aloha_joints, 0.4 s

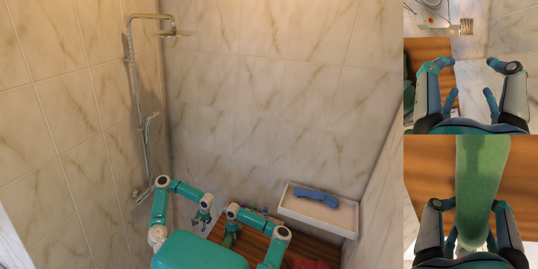R joints 89 26 -67 98 -92 95 40, 405 -7 41, 0 1 -100, -65 -76 -1, 46, tips 0 -33 124, 25 0 123, 0 27 123, -25 0 123. L joints 103 54 -74 126 -72 98 -133, 338 169 118, 1 20 -98, -70 70 14, 77, tips 0 45 123, 45 0 123, 0 -45 123, -45 0 123. Torso joints 330. Base. Camera -615 -357 1357, 77 42 -49, 47 -88 0
[1.794, 0.950, -1.289, 2.198, -1.264, 1.702, -2.316, 0.61, 0.000, 0.045, 0.123, 0.045, 0.000, 0.123, 0.000, -0.045, 0.123, -0.045, 0.000, 0.123, 1.550, 0.455, -1.171, 1.717, -1.613, 1.651, 0.701, 0.37, 0.000, -0.033, 0.124, 0.025, 0.000, 0.123, 0.000, 0.027, 0.123, -0.025, 0.000, 0.123, 0.330, 0.000, 0.000, 0.000]

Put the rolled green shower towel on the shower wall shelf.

[1.791, 0.949, -1.291, 2.198, -1.267, 1.700, -2.316, 0.61, 0.000, 0.045, 0.123, 0.045, 0.000, 0.123, 0.000, -0.045, 0.123, -0.045, 0.000, 0.123, 1.589, 0.497, -1.105, 1.766, -1.560, 1.718, 0.782, 0.36, 0.000, -0.032, 0.124, 0.025, 0.000, 0.123, 0.000, 0.026, 0.122, -0.025, 0.000, 0.122, 0.331, 0.000, 0.000, 0.000]
